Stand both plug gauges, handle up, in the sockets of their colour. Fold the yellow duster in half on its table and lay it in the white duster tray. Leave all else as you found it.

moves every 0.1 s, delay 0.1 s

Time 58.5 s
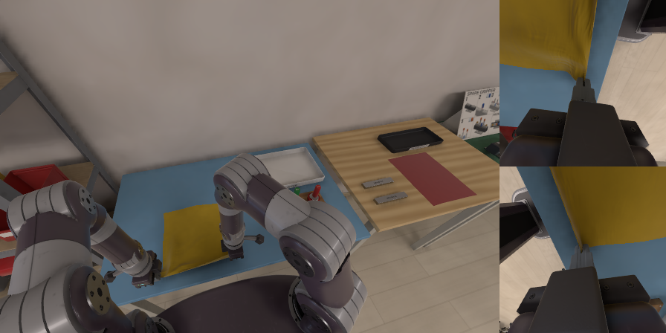C546 R486701323500600499479501598002e495573315 L414698303500600500521500402002e419571296

hold
hold
hold
R500493507 L499492508
R498485515501500500500 L497483518
R496476524 L495476527
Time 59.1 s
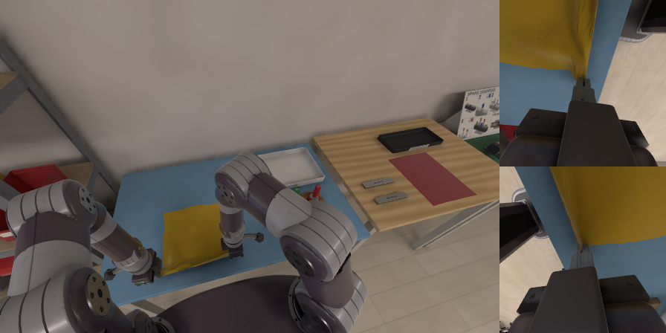C546 R485698326500600500479500598002e497571315 L414694307500600500520500402002e421569296

R495473530 L493474533
R493477536499500500500 L492479541499500500500
R493488539498500499500 L491488545
R493500540497500498500 L491499546499500500500
R493508539497501499500 L491507545499500500500
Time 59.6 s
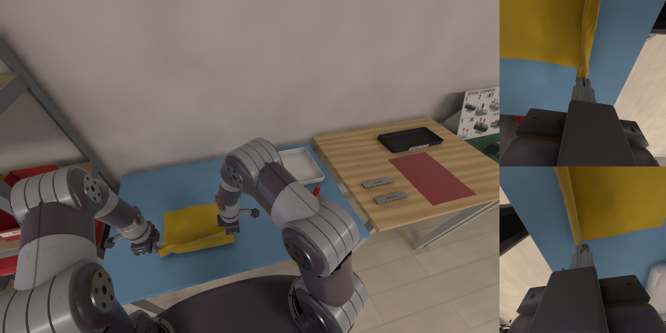C546 R480690345501600497479504598002e500569322 L409686328500600498521498402002e422567302

R494512534497501499500 L492511540498500500500
R495513531497500499500 L493512536
R495513530497500499500 L493513534499500500500
R495513530497500499500 L493514533499500500500
R495512529497500500500 L494515532498500500500
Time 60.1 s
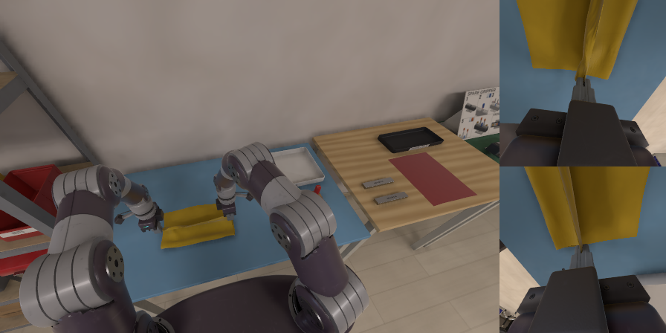C546 R477696360503599490480510597002e499580331 L405692346501600494521494402002e421577311

R495511528497500500500 L494514531498500500500
R496509524498500500500 L495511527499500500500
R497506520499500499500 L495507522500500500500
R498503517499500499500 L496505518499500500500
R498502515499500500500 L497503516
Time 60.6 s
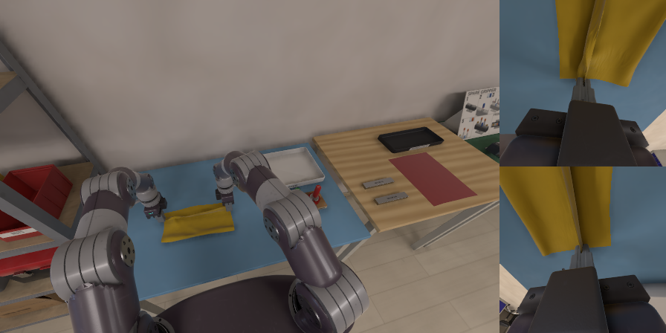C546 R474702374504599485480516597002e499596339 L402699362502600490521490403002e420593320

R499501509499500500500 L498502510
hold
hold
hold
hold
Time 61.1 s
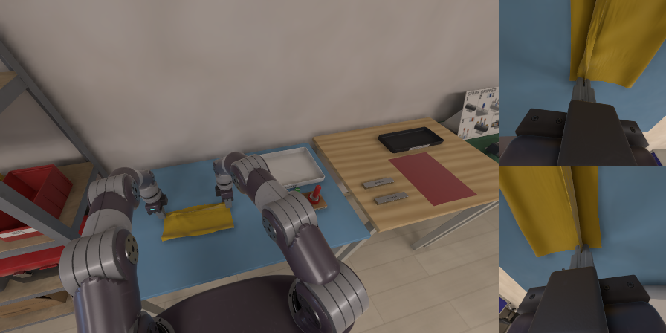C546 R474702377504599484480517596002e499599341 L401699364501600490521490403002e420596321

hold
R500500503501500501500
R498501505503500501500
R498501505504499501500
R497500504506499502518
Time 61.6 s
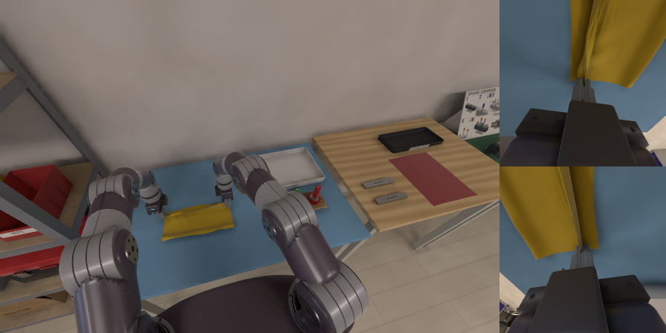C546 R473703378503599487479513597002e499599340 L401699364501600490521490403002e420596321

R498499505508500502500
R498499507509500502516
R496499511509500502500
R494499515510500502500
R491499513509500502500
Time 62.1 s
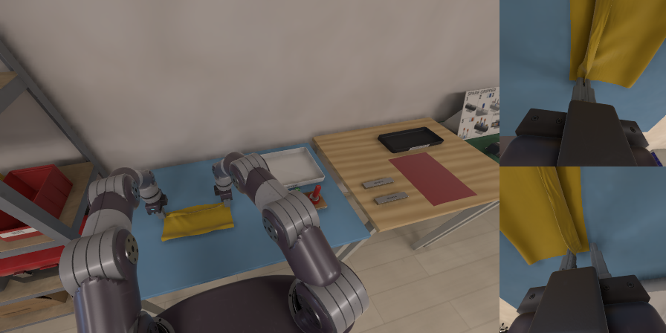C546 R471703384499600502479497598030e498596339 L401699364501600490521490403002e420596321

R486499508508500502500
R480499501507500502500
R475499496506500501500
R472498493505500501500
R471498493504500501500
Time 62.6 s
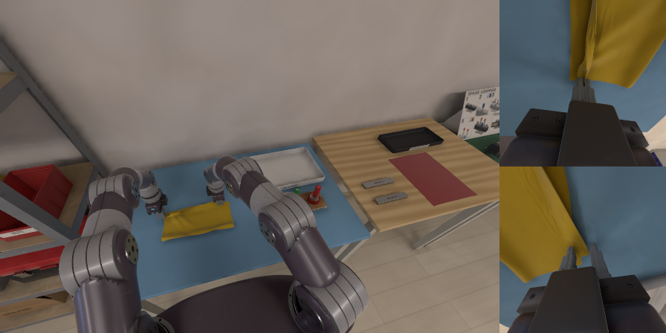C546 R459703384497599514479486597030e492597335 L401699364501600490521490403002e420596321

R471498493504500501500
R470498493504500501500
R471498492504500501500
R470498493503500501500
R472499493503500501500
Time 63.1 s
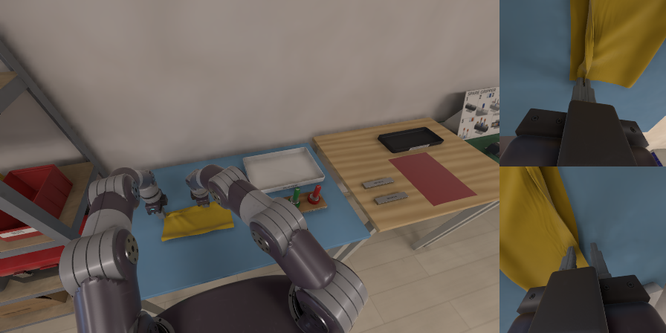C546 R445702381496598520479480596030e486600331 L401699364501600490521490403002e420596321

R475499494503500501500
R480498495
R486498496502500501500
R493499497
hold
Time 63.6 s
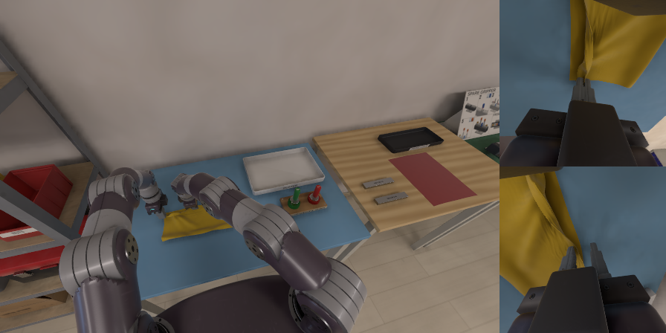C546 R434702379495597524479476595030e480606327 L401699364501600490521490403002e420596321

hold
hold
hold
L501498502503500500540
L502498505505499500540
R504497500499501500500 L505498503506499501534
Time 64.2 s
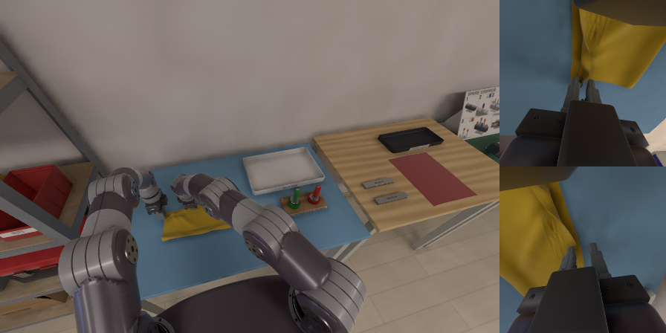C546 R434702379495597524479476595030e480606327 L402699366502600494521494402042e420595321

R510496502498501500500 L510498501505500501500
R522494504498500500500 L521498502504501501500
R535491505497500500512 L531498505504500501500
R543486505496500500500 L537498508504500501500
R548483503495500499500 L538498511504500501500
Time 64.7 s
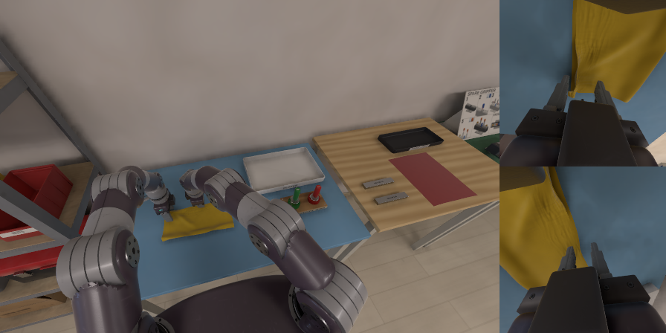C546 R446699381495598519480480596042e486597330 L413699368499600502521502402051e427591321

R549484492493500498500 L534500514504500500500
R546486482492500498500 L527501518504500500492
R533491477494500498500 L516501518504500500500
R519496475495500498500 L505501515504500501500
R513499468495501499500 L493500509
